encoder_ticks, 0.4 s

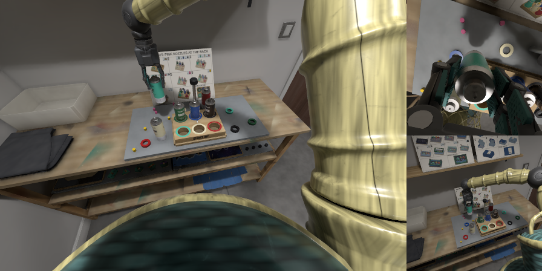R joints 134 -1 53 83 -38 -69 48, 725 194 1059, 2 0 -100, 18 -98 0, 49. Torso joints 532. Camera 128 -3 1377, 65 -2 -76, -4 -100 0
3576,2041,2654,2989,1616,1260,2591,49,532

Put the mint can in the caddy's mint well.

3650,2099,2666,3153,1622,1306,2651,40,533
